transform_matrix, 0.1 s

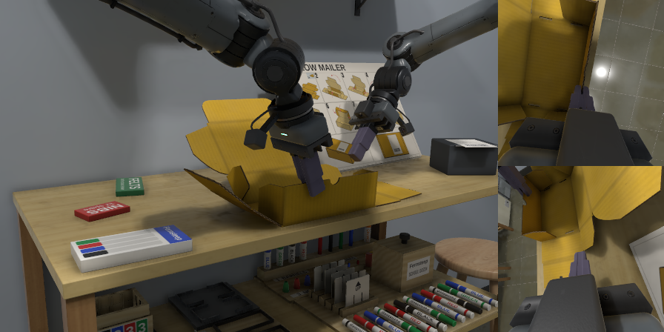R 403 -206 69, -16 66 -73, 98 0 -22, 0. L 254 40 62, 2 -37 -93, -100 0 -2, 2. Base. Camera -326 535 254, 83 -52 -21, -54 -84 0
right matrix: 0.144 0.977 -0.160 0.403 0.747 -0.002 0.665 -0.206 0.649 -0.215 -0.730 0.069; gripper: 0.000
left matrix: -0.004 -1.000 0.022 0.254 -0.928 -0.004 -0.372 0.040 0.372 -0.022 -0.928 0.062; gripper: 0.002
base: 0.000 0.000 0.000

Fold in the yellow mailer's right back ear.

right matrix: 0.163 0.967 -0.194 0.439 0.746 0.008 0.666 -0.198 0.646 -0.253 -0.720 0.048
left matrix: -0.003 -1.000 0.018 0.254 -0.928 -0.004 -0.373 0.040 0.373 -0.018 -0.928 0.061; gripper: 0.000
